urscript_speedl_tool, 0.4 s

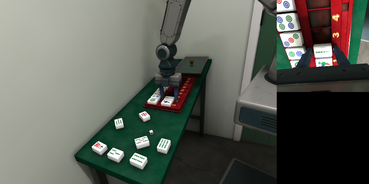R 94 389 689, 0 100 0, 88 0 -47, 56. Camera 421, -6 44 90, 99 14 0

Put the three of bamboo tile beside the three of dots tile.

speedl(in_tool([-0.005, 0.000, -0.049, 0.00, 0.00, 0.00]), a=5)
rq_move(125)
